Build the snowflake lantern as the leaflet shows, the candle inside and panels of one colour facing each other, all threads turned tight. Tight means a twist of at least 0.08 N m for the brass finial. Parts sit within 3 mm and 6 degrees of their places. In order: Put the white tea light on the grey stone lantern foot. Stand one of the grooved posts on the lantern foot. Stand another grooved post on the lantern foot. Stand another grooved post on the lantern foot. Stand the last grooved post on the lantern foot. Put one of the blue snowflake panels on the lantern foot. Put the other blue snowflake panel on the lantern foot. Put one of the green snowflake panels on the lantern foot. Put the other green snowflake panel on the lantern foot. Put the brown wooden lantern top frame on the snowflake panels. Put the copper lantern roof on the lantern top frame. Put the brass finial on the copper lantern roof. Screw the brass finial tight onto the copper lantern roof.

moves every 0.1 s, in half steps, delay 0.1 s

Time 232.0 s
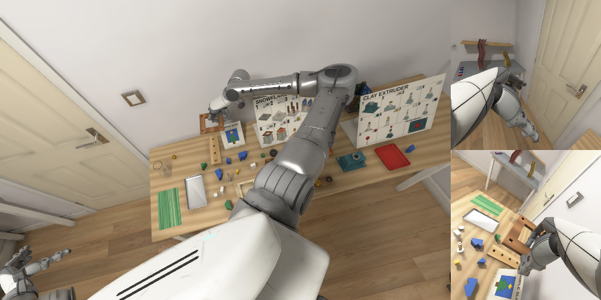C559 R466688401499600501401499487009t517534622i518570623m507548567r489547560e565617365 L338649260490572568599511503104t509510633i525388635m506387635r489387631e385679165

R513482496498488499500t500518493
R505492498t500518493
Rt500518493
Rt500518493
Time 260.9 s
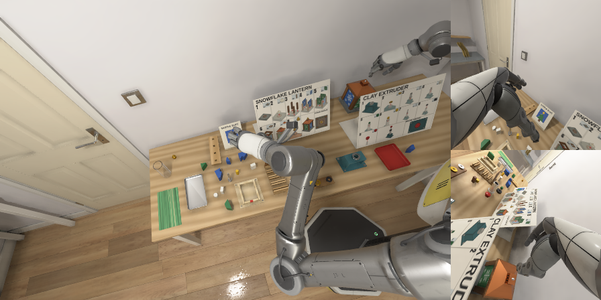C559 R654689448501596527400500504027t514520634i517581635m506547580r489544571e747649382 L499649350507572569597511478104t509510633i525388635m507387635r489387631e521679247

hold
hold
hold
B502503501
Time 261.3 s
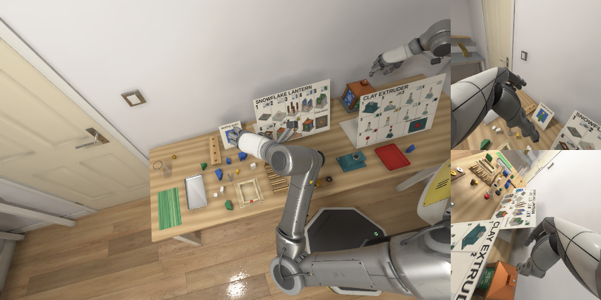C559 R654689448501597526400500504027t514520634i517581635m506547580r489544571e747649382 L499649350507572569597511478104t509510633i525388635m507387635r489387631e521679247

B507508504
B512513507
B516519509
B521524511
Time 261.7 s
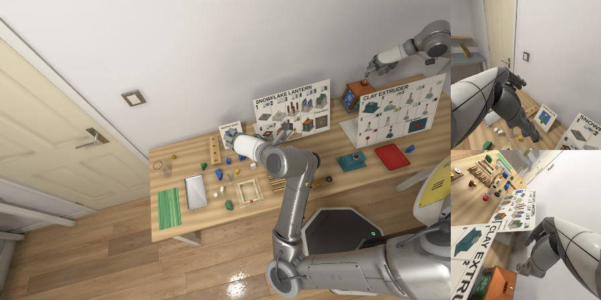C559 R647689448500597526400499503027t514520634i517581635m506547580r489544571e742649384 L494649348506572569597511479104t509510633i525388635m507387635r489387631e518679245

B525529514
B529534516
B533539518
B536543521
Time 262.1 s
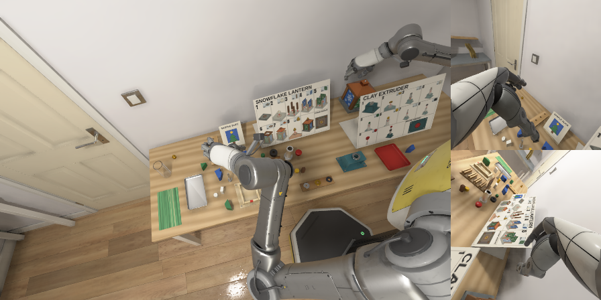C559 R622689447499597526400500499027t514520634i517581635m506547580r489544571e722649387 L473649341503572569598511483104t509510633i525388635m507387635r489387631e503679239

B539546523
B542549524
B544552524
B545555525
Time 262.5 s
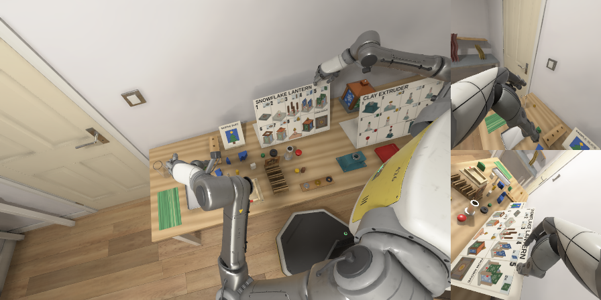C559 R584689443498597526400500492027t514520634i517581635m506547580r489544571e689649390 L443649327499572569599511490104t509510633i525388635m507387635r489387631e481679229

B546556526
B547556527
B548557528
B547557527
